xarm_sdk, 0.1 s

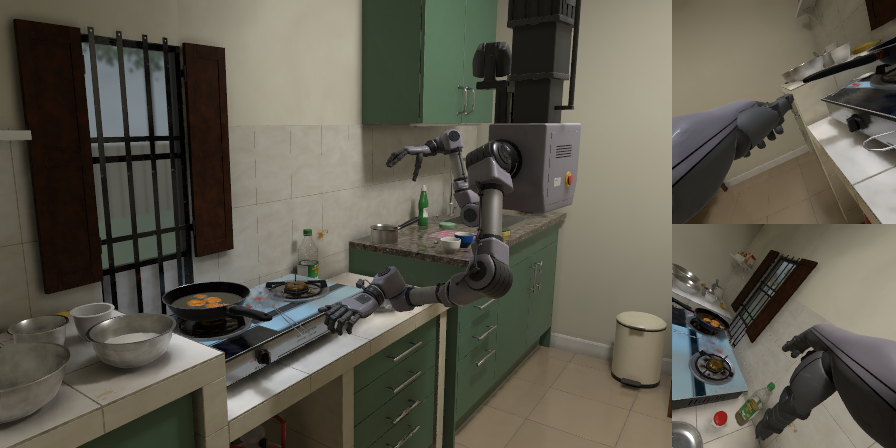R 563 -95 1284, 33 38 -86, 50 71 50, 96, tips 15 -12 123, 26 105 124, 5 106 125, -16 107 122, -39 99 105. L 279 597 897, 21 46 -87, 11 -89 -44, 0, tips 64 -96 79, 24 -80 105, 5 -84 111, -14 -78 106, -33 -69 92. Base. Camera -658 1604 1469, 67 -72 -19, -73 -68 -1
right.set_servo_cartesian([562.6, -95.4, 1284.4, 149.8, 2.5, 143.3])
right.set_gripper_position(850)
right.move_thumb(15.5, -12.2, 123.0)
right.move_index(25.9, 105.4, 124.4)
right.move_middle(5.0, 106.4, 125.4)
right.move_ring(-16.2, 106.7, 121.8)
right.move_little(-39.1, 99.1, 104.7)
left.set_servo_cartesian([279.4, 596.9, 897.3, -152.9, -13.5, -0.1])
left.set_gripper_position(0)
left.move_thumb(64.4, -95.7, 79.5)
left.move_index(24.1, -80.1, 104.9)
left.move_middle(5.0, -84.4, 111.2)
left.move_ring(-13.9, -78.1, 105.9)
left.move_little(-33.0, -68.7, 91.5)
base.move(0.0, 0.0, 0.0)

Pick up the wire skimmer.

right.set_servo_cartesian([563.3, -95.3, 1284.9, 149.8, 2.5, 143.3])
right.move_thumb(15.6, -12.4, 123.5)
right.move_index(26.1, 105.4, 124.6)
right.move_middle(5.0, 106.6, 125.4)
right.move_ring(-16.6, 106.7, 121.8)
right.move_little(-40.2, 102.2, 102.7)
left.set_servo_cartesian([322.4, 627.5, 874.3, -153.0, -13.9, -1.0])
left.move_thumb(64.3, -96.3, 79.0)
left.move_index(24.4, -80.0, 104.9)
left.move_middle(5.0, -84.3, 111.2)
left.move_ring(-14.2, -77.9, 105.9)
left.move_little(-33.1, -69.0, 91.5)
base.move(0.1, 0.1, 0.0)
